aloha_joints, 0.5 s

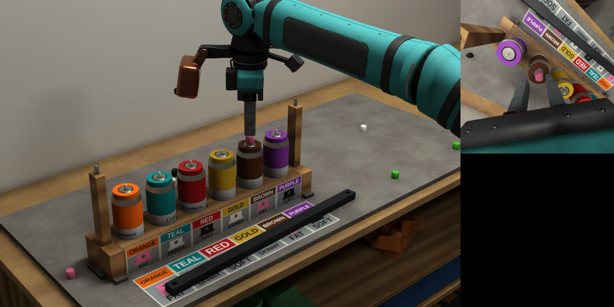R joints 13 4 82 0 94 -45, 672 -145 192, 0 0 -100, -53 85 0, 30. Base. Camera 29 897 738, 49 -75 -44, -84 -55 -1
[0.232, 0.061, 1.431, -0.002, 1.644, -0.794, 0.27, 0.000, 0.000, 0.000]

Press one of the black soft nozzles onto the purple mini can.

[0.374, 0.167, 1.332, 0.002, 1.639, -0.850, 0.29, 0.000, 0.000, 0.000]
